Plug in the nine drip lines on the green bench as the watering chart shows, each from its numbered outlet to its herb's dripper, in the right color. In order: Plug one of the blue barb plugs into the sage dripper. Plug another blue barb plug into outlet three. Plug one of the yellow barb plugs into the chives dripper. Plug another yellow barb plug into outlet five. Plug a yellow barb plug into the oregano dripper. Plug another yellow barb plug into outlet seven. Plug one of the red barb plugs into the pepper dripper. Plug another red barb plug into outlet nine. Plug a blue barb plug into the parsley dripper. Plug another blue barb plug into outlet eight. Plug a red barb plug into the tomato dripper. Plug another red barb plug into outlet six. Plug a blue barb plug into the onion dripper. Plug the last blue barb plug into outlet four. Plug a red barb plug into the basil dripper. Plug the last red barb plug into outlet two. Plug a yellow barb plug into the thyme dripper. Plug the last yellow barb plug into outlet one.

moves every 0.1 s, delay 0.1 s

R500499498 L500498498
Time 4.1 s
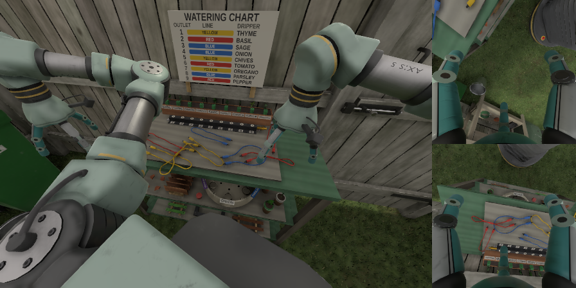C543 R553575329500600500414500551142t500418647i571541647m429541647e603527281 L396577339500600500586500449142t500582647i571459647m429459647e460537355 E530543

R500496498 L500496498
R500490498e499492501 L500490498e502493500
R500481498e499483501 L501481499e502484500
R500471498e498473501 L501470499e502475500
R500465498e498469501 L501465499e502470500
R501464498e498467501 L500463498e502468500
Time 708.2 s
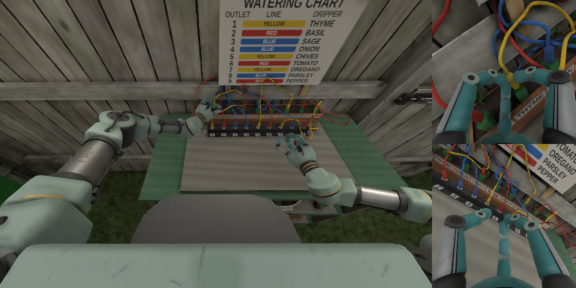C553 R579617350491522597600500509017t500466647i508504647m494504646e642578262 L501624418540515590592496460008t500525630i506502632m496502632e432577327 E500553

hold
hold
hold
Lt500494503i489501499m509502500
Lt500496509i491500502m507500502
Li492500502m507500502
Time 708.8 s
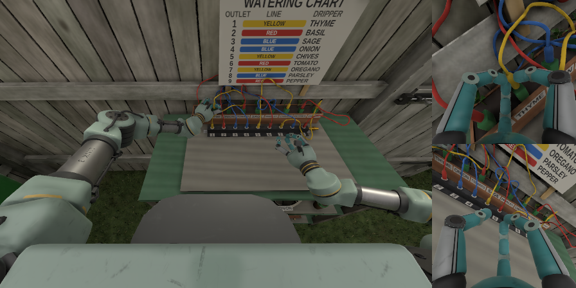C553 R579617349491522597600500509017t500466647i508504647m494504646e642578262 L501624417540515590592497460008t500525631i506502633m496501632e431577326 E500553

Lt500497506i494500502m505500502
Lt500496503i496500503m504500503
Li497499503m503499503
Li499498503m501498503
Li500497504m501498503
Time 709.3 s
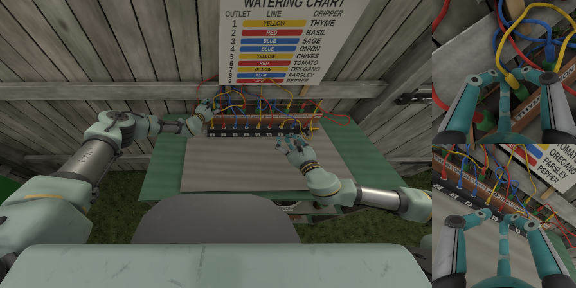C553 R579618349491522597600500509017t500466647i508504647m494504646e642578261 L501625418540515590592497460008t500522642i507499643m494499643e431577326 E500553

Lm501499502
hold
Li499500500
hold
hold
hold
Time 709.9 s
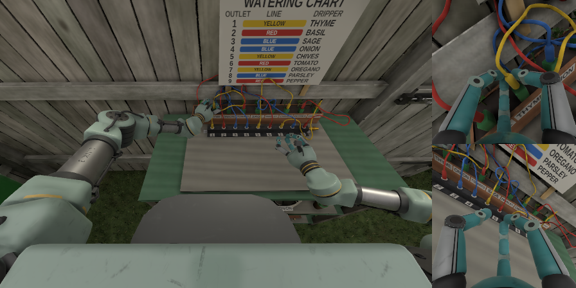C553 R579618349491522597600500509017t500466647i508504647m494504646e642578261 L501625417540515590592497460010t500523642i508496647m494497646e431577326 E500553

Lt500501502
Lt500504503
Lt500505502
Lt500505501
Lt500505501
Lt500505501
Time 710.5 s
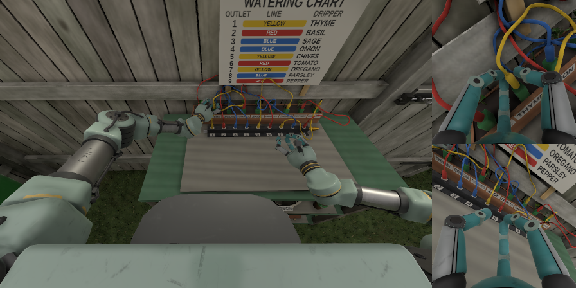C553 R579618349491522597600500509017t500466647i508504647m494504646e642578261 L501624417540515590592497460014t500528645i508496647m494497646e431577326 E500553

Lt500504501
Lt500503501
Lt500502501
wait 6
L499497499498500502500
L499495499496501504500
L500493499495501505500
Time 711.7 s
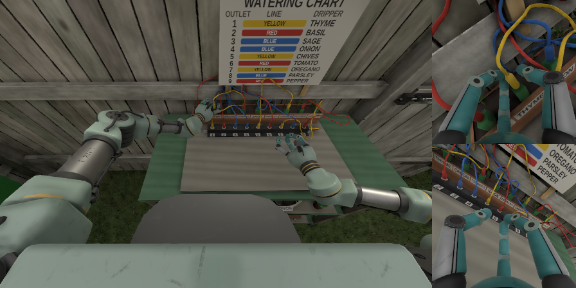C553 R579618349491522597600500509017t500466647i508504647m494504646e642578261 L501625417540516590592497460017t500534646i508496647m494497646e431577326 E500553

L500492498494501506500
hold
hold
hold
hold
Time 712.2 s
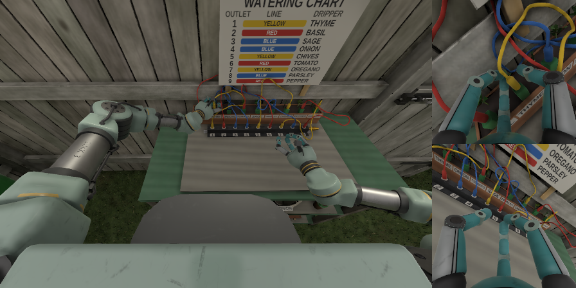C553 R579618349491522597600500509017t500466647i508504647m494504646e642578261 L501623417540523589591500459017t500534646i508496647m494497646e431570328 E500553

hold
Lt500506496i493503489m506503489
Lt500505494i492504485m506503486
Lt500504495
Lt500499495m505501493
Lt500496494
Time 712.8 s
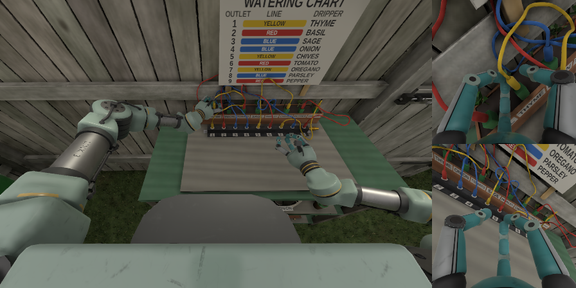C553 R579618349491522597600500509017t500466647i508504647m494504646e642578261 L501623417540524589591500459017t500538641i506499638m495500637e431570328 E500553

hold
hold
Lt500498498
Lt500497497
Lt500496497
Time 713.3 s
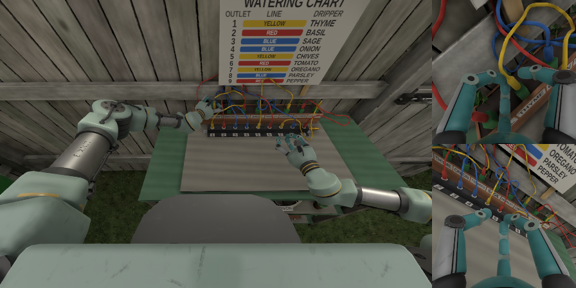C553 R579618349491522597600500509017t500466647i508504647m494504646e642578261 L501623417540524589591500459014t500533635i506499636m494500636e431570328 E500553

Lt500496498
Lt500497500
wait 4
Lt500502501i491503494m508502495
Lt500495498i483507486m516506487
Lt500500499i494501496m505500497
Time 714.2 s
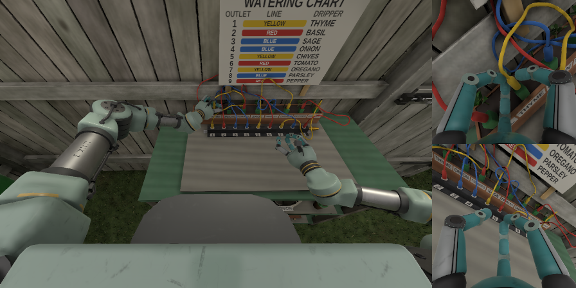C553 R579618349491522597600500509017t500466647i508504647m494504646e642578261 L501623417540524589591500459011t500529633i506499636m495500635e431570328 E500553

Lm505499498
Lt500499500i487503490m512503491
Lt500490496i477509479m522509480
L499499499t500482491i471513466m528513468
L499503500
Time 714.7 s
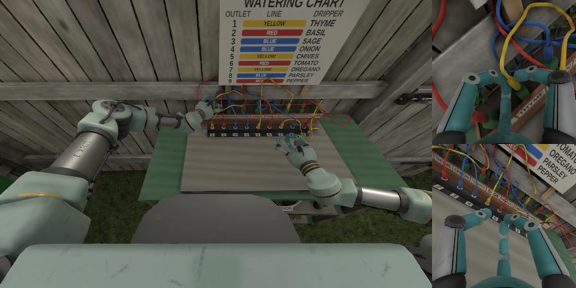C553 R579618349491522597600500509017t500466647i508504647m494504646e642578261 L501623417540524589591500459009t500526632i505502634m495502634e431570328 E500553

L499507500501500499500i472510469
L498510499t500486492m527510471
L498513498
L498514497500500500500t500487493
L497514497i471508471
